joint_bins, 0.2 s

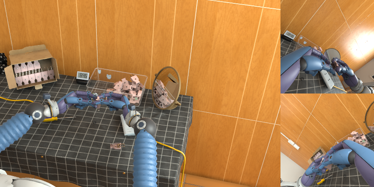R joints 28 27 -9 99 97 -45 31, 775 -184 775, 0 100 0, 100 0 0, 11, tips 16 21 144, 15 58 142, 6 37 72, -9 35 59. L joints 38 12 -38 97 58 -24 62, 771 -166 757, 0 -100 0, -100 0 1, 9, tips 16 -26 144, 15 -64 142, 5 -35 75, -9 -35 60. Torso joints 218. Camera -521 -616 1936, 76 15 -64, 22 -97 3

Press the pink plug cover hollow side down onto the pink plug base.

128 128 128 128 128 128 128 0 128 128 128 128 128 128 128 128 127 128 128 128 128 128 128 128 128 128 128 26 128 130 128 128 125 128 128 128 128 128 128 128 128
